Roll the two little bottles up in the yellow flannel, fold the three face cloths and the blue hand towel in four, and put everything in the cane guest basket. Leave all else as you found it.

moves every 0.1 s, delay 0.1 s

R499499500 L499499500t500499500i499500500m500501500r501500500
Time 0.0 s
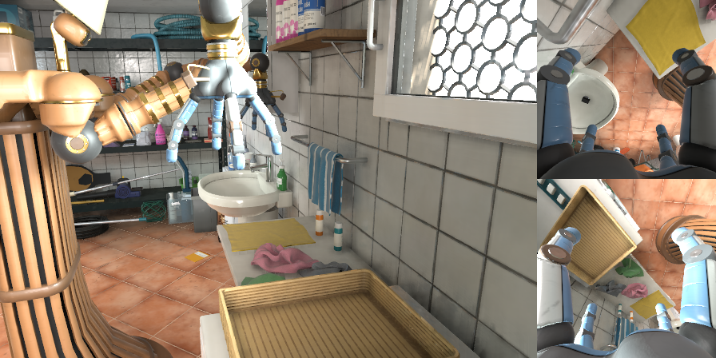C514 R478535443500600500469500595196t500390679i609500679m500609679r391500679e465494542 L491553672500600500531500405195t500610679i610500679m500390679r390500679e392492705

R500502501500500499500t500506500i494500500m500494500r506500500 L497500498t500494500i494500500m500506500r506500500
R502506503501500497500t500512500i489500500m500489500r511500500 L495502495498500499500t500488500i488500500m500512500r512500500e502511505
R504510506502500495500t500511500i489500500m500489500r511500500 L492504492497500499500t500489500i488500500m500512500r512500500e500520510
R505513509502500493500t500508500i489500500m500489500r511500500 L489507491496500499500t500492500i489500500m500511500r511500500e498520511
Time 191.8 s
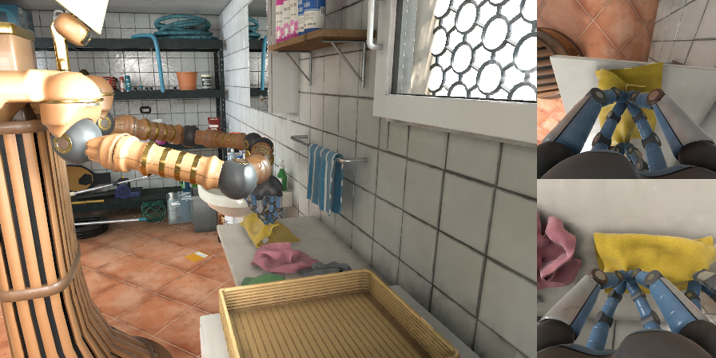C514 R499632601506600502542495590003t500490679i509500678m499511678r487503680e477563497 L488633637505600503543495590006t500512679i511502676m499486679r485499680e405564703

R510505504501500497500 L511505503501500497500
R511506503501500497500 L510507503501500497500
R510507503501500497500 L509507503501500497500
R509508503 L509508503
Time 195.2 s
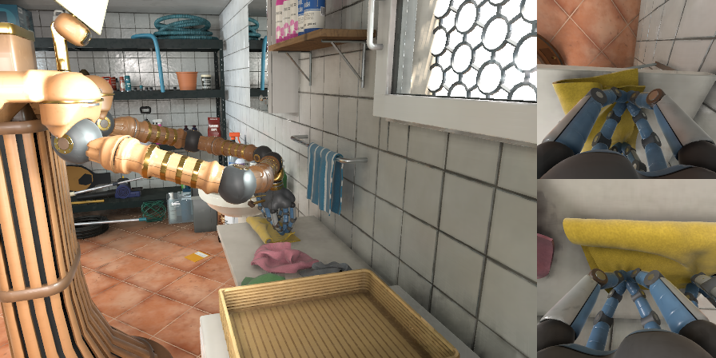C514 R513646606514599506542489590003t500490679i509500678m499511678r487503680e476568501 L504646643514599505542489590006t500512679i511502676m499486678r484499680e408568698

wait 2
R500500499
R500501499
L499501500
R499501500
R499502500
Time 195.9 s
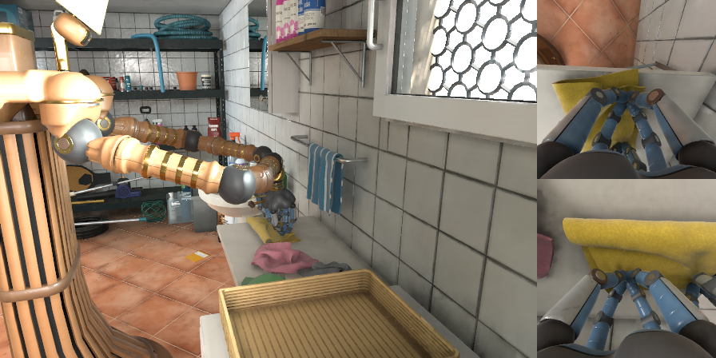C514 R513646606514599506542488590003t500490679i509500678m499511678r487503680e476568501 L504646643514599505542489590006t500512679i511502676m499486678r484499680e408569698

hold
R500501500
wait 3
R500501499 L501500500
R501501499 L502500500
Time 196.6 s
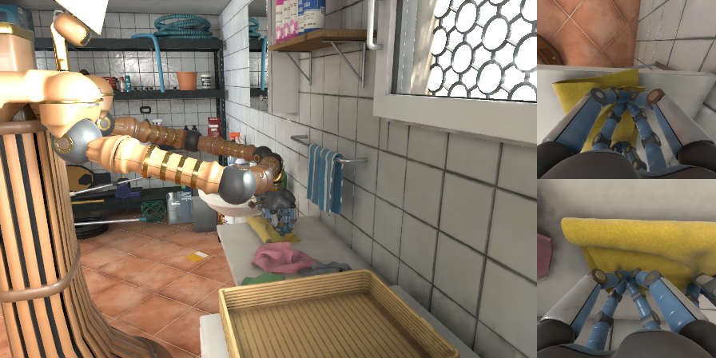C514 R513646606514599506542488590002t500490679i509500678m499511678r487503680e476569501 L504646643514599505542489590006t500512679i511502676m499486678r484499680e408569698

R502501499 L504500500
R503501500 L506500501
R503501500 L506500501
R503501499 L506500501
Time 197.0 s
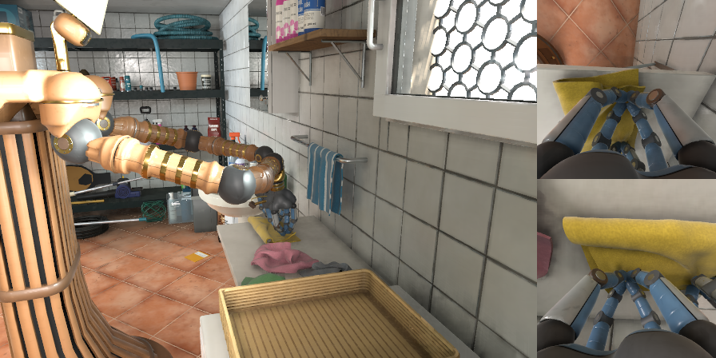C514 R514646606514599506542488590002t500490679i509500678m499511678r487503680e476569502 L506646643514599505542489590006t500512679i511502676m499486678r484499680e409568697

R504500499 L506500500
R504500499 L507500500
R504501499 L507500500
R503501499 L506500501
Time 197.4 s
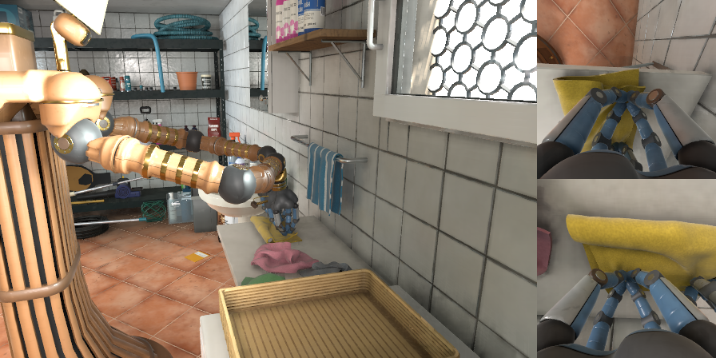C514 R516646606514599506542489590002t500490679i509500678m499511678r487503680e476568502 L509646643514599505542489590006t500512679i511502676m499486678r484499680e411568695

R503501499 L505500501
L504500500
R501501500 L503500500
hold
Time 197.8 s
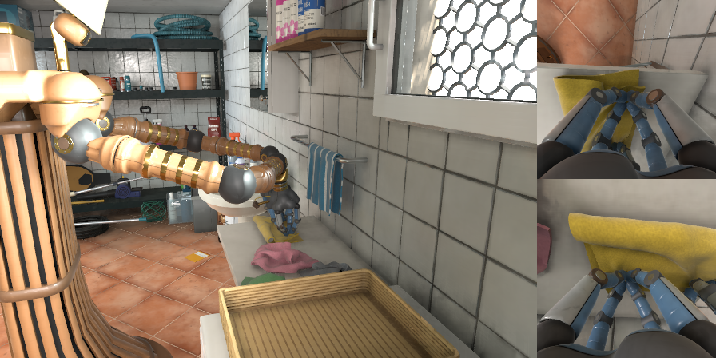C514 R517646606514599506542488590002t500490679i509500678m499511678r487503680e476568503 L511646644514599505542489590006t500512679i511502676m499486678r484499680e412568694

hold
R500498499 L500497500
R500496499t500509493i486500490m501485490r518497488 L500495500t500491493i490498492m501515490r518501488
R499494499t500491499i507500497m501505497r497497496 L500494499t500508498i508498499m501496497r499501495
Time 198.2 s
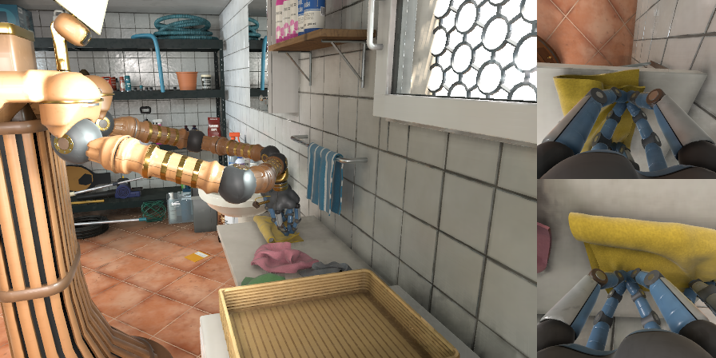C514 R518646606514599506542489590003t500490679i509500678m499511678r487503680e476568502 L511645644514599505542489590006t500512679i511502676m499486678r484499680e412568694

R499493500t500481500i527500502m501524501r477497500 L499493499t500520501i525498503m501479500r481501499
R499494500t500473501i531500502m501529502r473498500 L498494499t500523501i528498504m501474501r476500500
R499496500t500478501m500524503r476500502 L498496500t500521501i523499503m500477502r477500502
R499498499t500489500i511500500m500511501r489500500 L499498500t500511500i511500501m500489501r489500501
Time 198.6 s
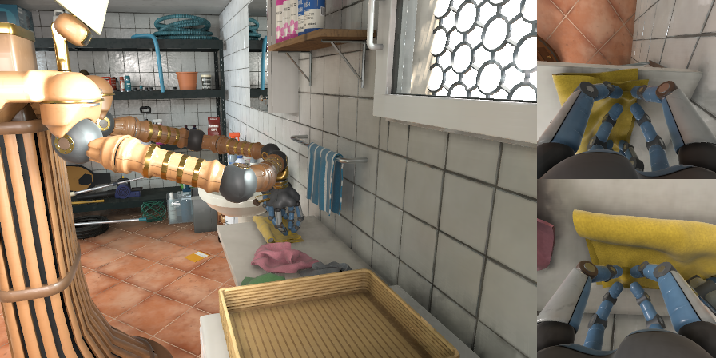C514 R518644606514599506542488590038t500471678i529500679m500529678r471500678e477567502 L511643644514599506542489590039t500530679i530500678m500471678r471500678e412567695

Rt500497500 Lt500504500i503500500
hold
hold
R498495499500500501500 L498495499500500501500
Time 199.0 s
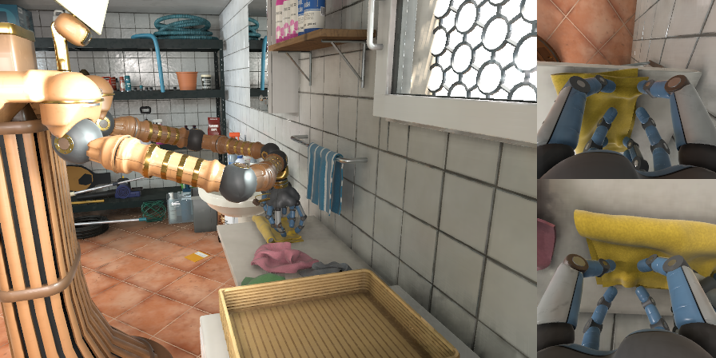C514 R518644606514599506542488590060t500460679i540500679m500540679r460500678e477567502 L511643644514599506542489590060t500540679i540500679m500460678r460500679e412567695

R497490499499500501500 L496490499
R496485498499500502500 L494486498499500502500
R494482498499500503500 L491484498498500503500
R493481498499500504500e503489505 L489482497499500504500
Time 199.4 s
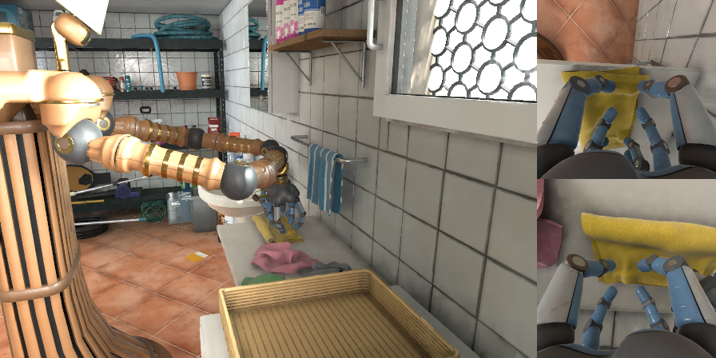C514 R516638606511599505542491590060t500460679i540500679m500540679r460500678e477565502 L509638643511599504543491590060t500540679i540500679m500460678r460500679e412565696

R492482498498500505500 L487483497499500505500
R492484497498500505500 L484485496498500505500
R491488496498500505500 L483487495498500505500e501494501
R491490496498500504500 L483489495499500505500e500495501
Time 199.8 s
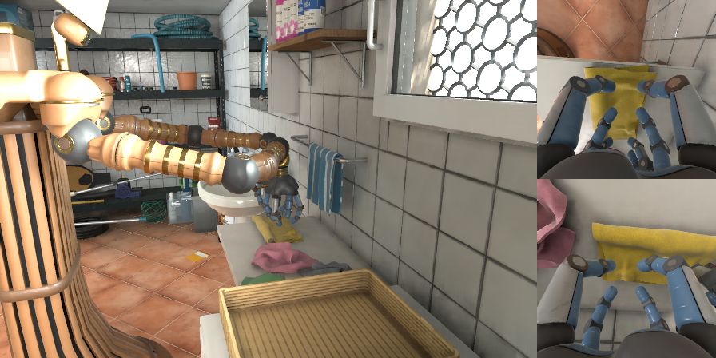C514 R512631604504600502542496590060t500460679i540500679m500540679r460500678e478561503 L502631642505600502543496590060t500540679i540500679m500460678r460500679e411562697

R493492496499500504500 L484492495499500504500e501497500
R495495497499500503500 L488495495499500503500
R496497497 L492497497499500502500
L495498498
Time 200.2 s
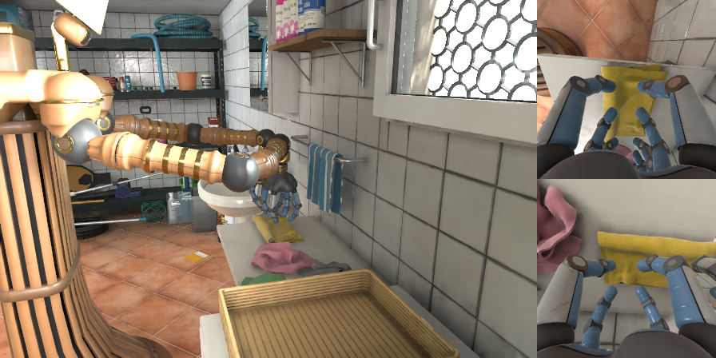C514 R510629603500600501542499591060t500460679i540500679m500540679r460500678e478560503 L498629640501600501543499590060t500540679i540500679m500460678r460500679e411561698

hold
hold
hold
R499501499500501500500t500505500i495500500m500495500r505500500 L501502498t500495500i495500500m500505500r505500500
R500504499t500510500i490500500r510500500 L504504496500501500500t500490500i490500500m500510500r510500500
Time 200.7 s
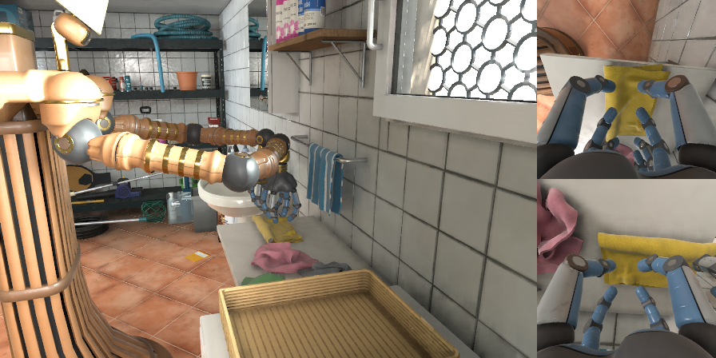C514 R510629603500600501543499590060t500460679i540500679m500540679r460500678e478560503 L497629640500600500543500590060t500540679i540500679m500460678r460500679e411561698

R501507499500502500500t500504500i496500500m500495500 L506507495500502500500t500497499i495500498m500505498r505500498
R502509499500502500500t500505500i495500500m500495500r504500500 L507509494500502500500t500499500i499500500m500501500r501500500
R501510498500503500500i497500500m500495500r503500500 L507510494500502500500t500497501i497500501m500503501r503500501
R500510498500503500500t500502499i497500499m500497499r502500499 L507510494500503500500t500495499i494500499m500506499r506500499
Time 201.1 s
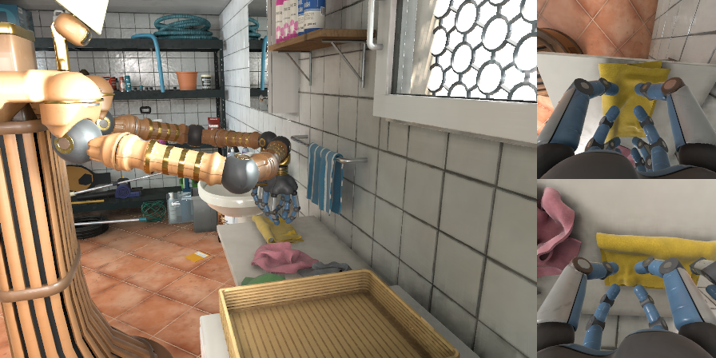C514 R511632603500600500545500589048t500467679i533500679m500534679r469500679e478562503 L500632638499600500545500589048t500534678i533500678m500466677r466500678e413562696

R500509498500503500500t500506497i490500496m500490496r511500496 L505509495500503500500t500499500i499500500m500501500r501500500
R500508499500503500500t500501500i498500499m500497499r502500499 L502508497500503499500t500499500i499500500m500501500r502500500
R499507499t500505498i492500497m500492497r507500497 L500507498t500494498i492500497m500508497r508500497
R497506499t500509496i488500494m500487494r511500494 L498507499t500499501i499500501m500500501r501500501
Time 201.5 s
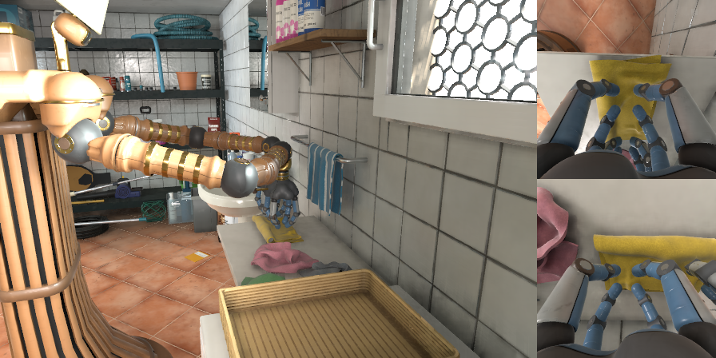C514 R511637602500600500549500587035t500472677i526500677m500527677r475500676e477565503 L502637636499600500549500587041t500530678i530500678m500469678r470500679e415565693

R496506499t500497501i504500502m500504502r495500502 L497506499t500498499i496500499m500503499r504500499
R496506499t500494503m500508504 L496506499t500503501i504500502m500497502r496500502
R496505499r490500505 L495505499
R496503499e500500501 L495503499i503500501r497500501
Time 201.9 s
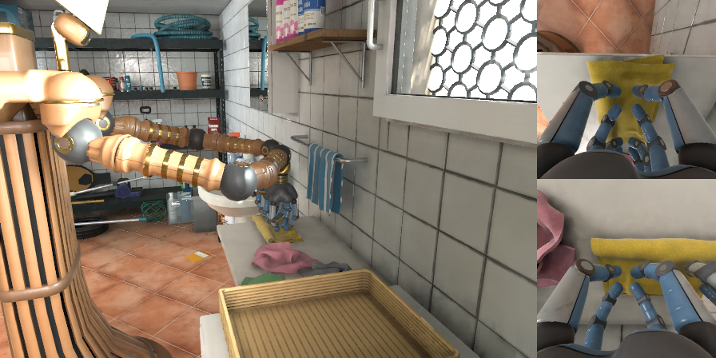C514 R510640602500600500549500587037t500471678i527500678m500527678r472500677e477567503 L501640636499600500549500587037t500529678i528500678m500472678r472500678e414567693

R496501499 L496501499
R497500498 L497500499
L498500499
hold
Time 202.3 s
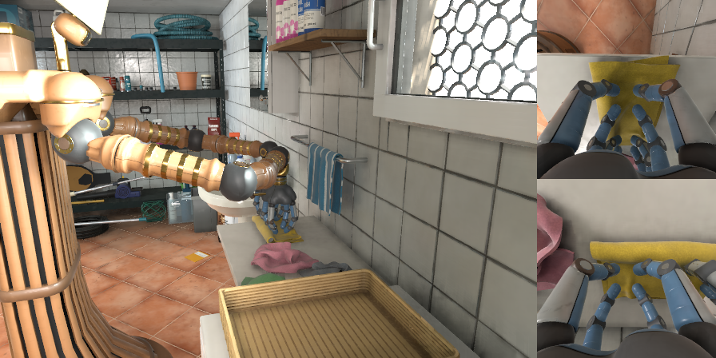C514 R509641601500600500549500587040t500470679i529500678m500529679r471500678e477567502 L500641635500600500549500587039t500530678i530500679m500471679r470500679e413567693

Lm500499500
R499499500
hold
R498500500 L498500499m501498501
R497500499 L497500499
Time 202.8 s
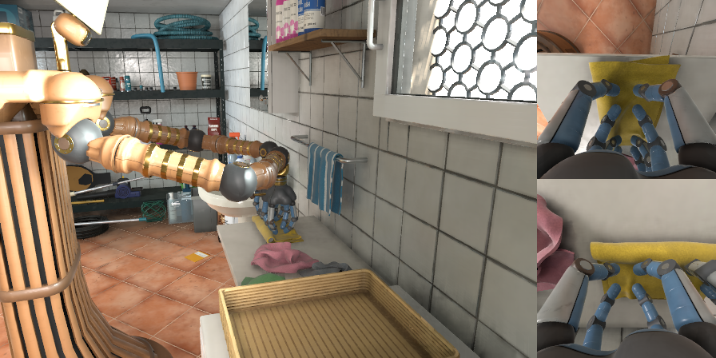C514 R509641602500600500549500587040t500470679i529500678m500529679r471500678e477567502 L500641635500600500549500587039t500530678i530500679m500471678r470500679e413567693

R495499498 L495499499
R494497498 L493498498e501497500
R493497498 L493497497
R492497498 L493496498
